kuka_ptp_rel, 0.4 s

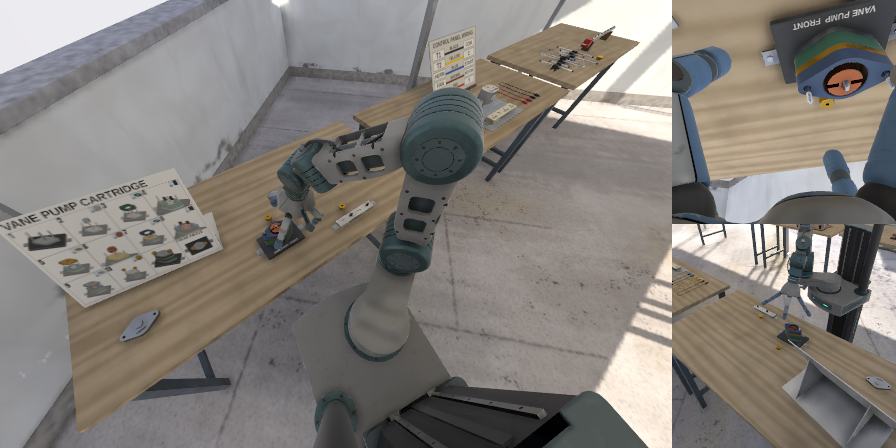R joints 48 -93 -3 132 14 33 -10, 461 72 138, 35 6 -94, 64 71 29, 122, tips 0 -69 158, 124 0 138, 0 71 158, -124 0 138. Torso joints 578. Base. Camera 4 133 718, 51 -23 -83, -41 -91 0

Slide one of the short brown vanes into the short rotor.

PTP_REL {A1 19.19, A2 -7.45, A3 3.55, A4 2.46, A5 1.87, A6 -5.83, A7 7.28}
GRIP(89.7)
SET_thumb({thumb_x 0.0, thumb_y 13.4, thumb_z 0.0})
SET_middle({middle_x 0.0, middle_y -13.0, middle_z 0.0})
